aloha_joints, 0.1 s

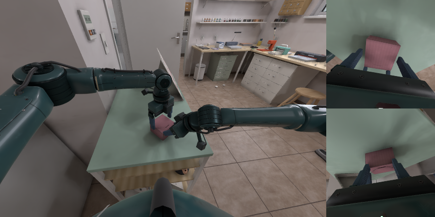R joints 87 43 -99 125 -127 52 -131, 440 -38 59, 45 47 -76, -72 70 1, 64. L joints 99 12 -103 82 100 -81 -67, 483 6 66, 0 0 -100, 70 -71 0, 98. Torso joints 279. Base. Head 0 39. Camera 115 0 439, 78 0 -63, 0 -100 0
[1.728, 0.206, -1.790, 1.426, 1.753, -1.415, -1.172, 0.90, 1.517, 0.758, -1.722, 2.184, -2.221, 0.901, -2.292, 0.58, 0.279, 0.000, 0.000, 0.000, -0.002, 0.680]

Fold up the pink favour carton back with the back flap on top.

[1.783, 0.212, -1.774, 1.414, 1.801, -1.453, -1.193, 0.90, 1.534, 0.766, -1.718, 2.193, -2.184, 0.911, -2.302, 0.58, 0.279, 0.000, 0.000, 0.000, 0.000, 0.681]
